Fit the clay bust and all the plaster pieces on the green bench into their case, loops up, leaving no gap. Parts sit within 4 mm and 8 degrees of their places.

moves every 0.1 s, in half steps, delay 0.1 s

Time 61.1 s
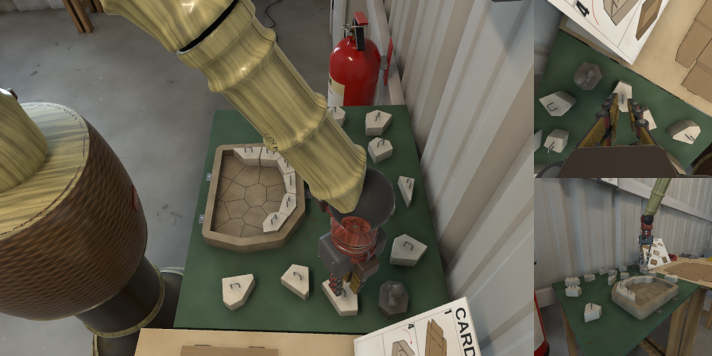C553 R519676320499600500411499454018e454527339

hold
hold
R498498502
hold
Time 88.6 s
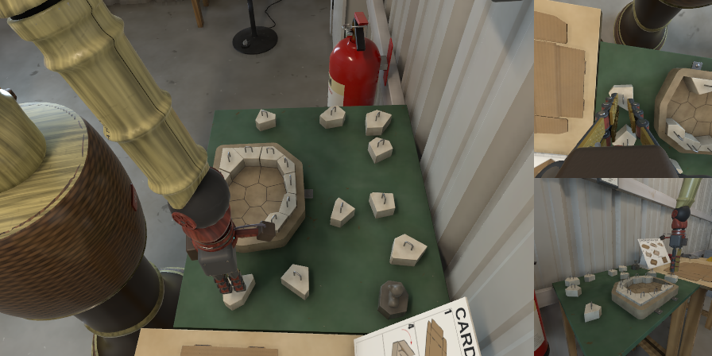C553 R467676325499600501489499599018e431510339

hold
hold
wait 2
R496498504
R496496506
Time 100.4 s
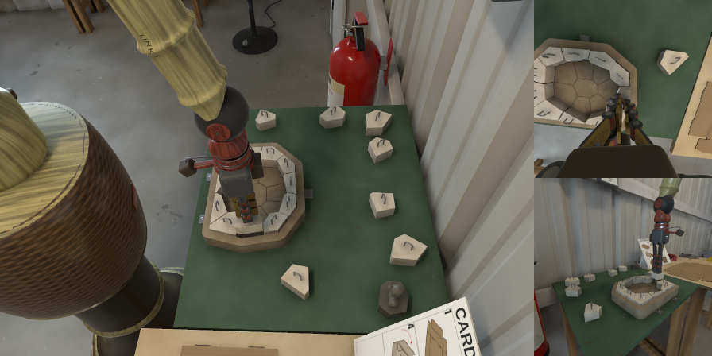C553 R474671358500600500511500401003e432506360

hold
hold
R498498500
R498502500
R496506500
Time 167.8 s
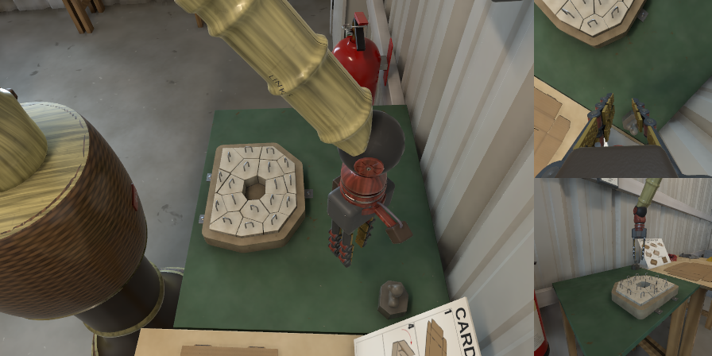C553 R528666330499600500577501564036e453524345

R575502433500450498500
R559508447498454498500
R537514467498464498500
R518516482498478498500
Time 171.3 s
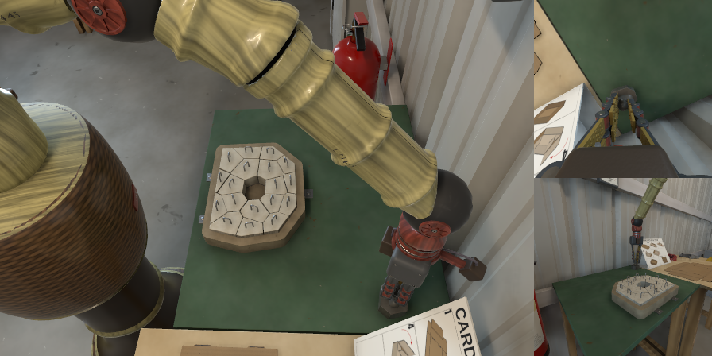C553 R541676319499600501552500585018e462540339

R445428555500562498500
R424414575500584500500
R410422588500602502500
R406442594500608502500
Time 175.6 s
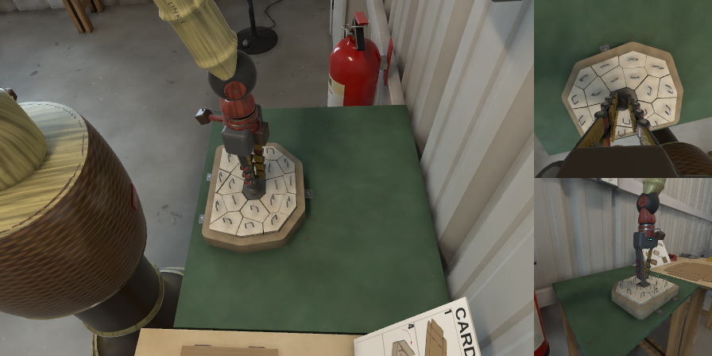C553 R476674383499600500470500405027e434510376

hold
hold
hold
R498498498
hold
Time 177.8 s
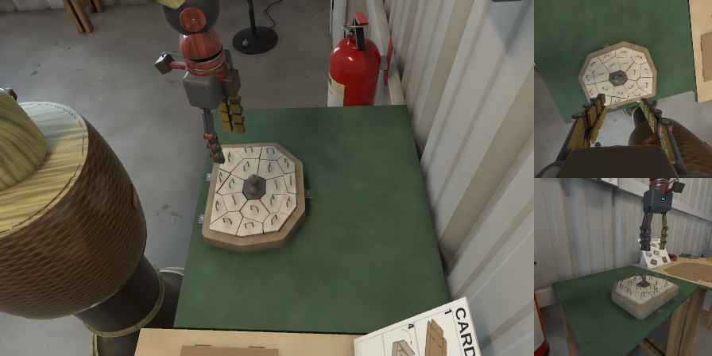C553 R466642382500600500470500405070e406488371

hold
hold
hold
hold
hold
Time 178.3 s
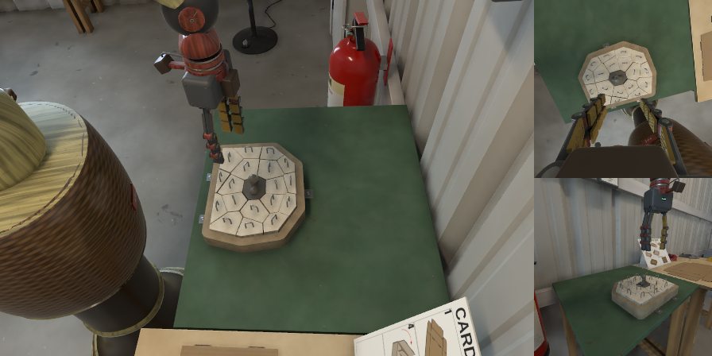C553 R466642382500600500470500405070e406488371

hold
hold
hold
hold
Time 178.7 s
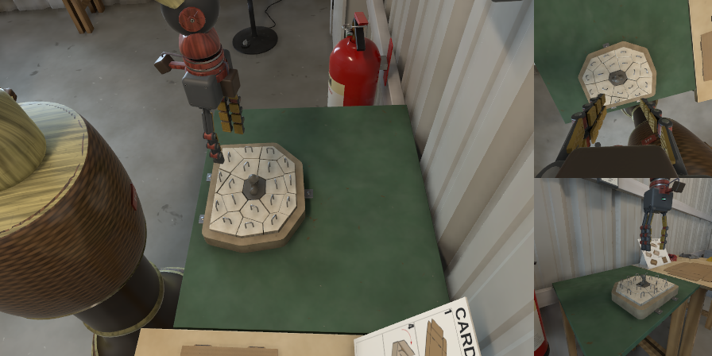C553 R466642382500600500470500405070e406488371

hold
hold
hold
hold
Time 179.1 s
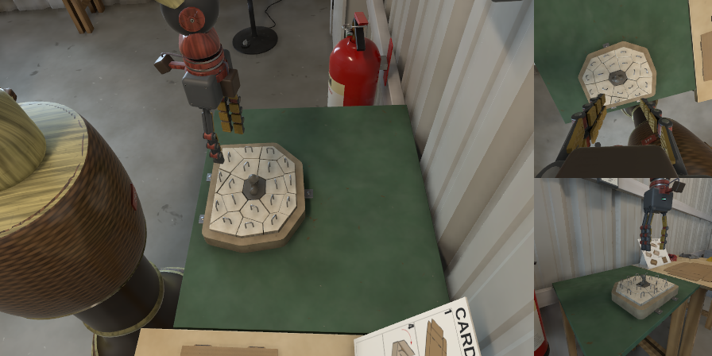C553 R466642382500600500470500405070e406488371

done
